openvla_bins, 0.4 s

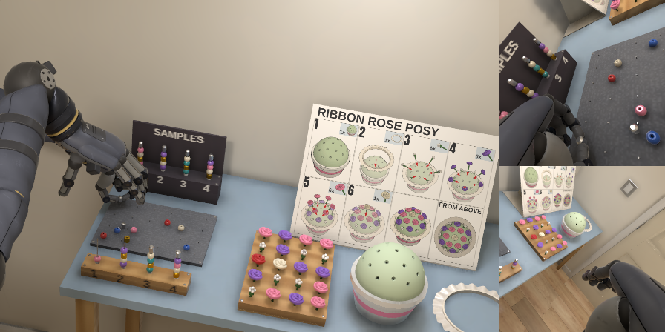R -238 37 1338, -11 82 56, 98 -1 21, 96, tips 15 -12 123, 21 106 124, 4 106 125, -13 107 122, -28 104 102. L -291 80 1866, -10 82 56, -90 17 -41, 0, tips 17 -35 106, 19 -57 108, 6 -43 70, -10 -40 62, -21 -39 56. Camera 1162, 11 -82 -56

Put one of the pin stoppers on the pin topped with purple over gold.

128 128 128 128 128 128 255 128 128 128 128 128 128 128 128 128 128 128 128 128 128 128 142 139 60 130 131 124 0 128 128 128 128 129 128 128 127 127 128 128 128 128 128 128
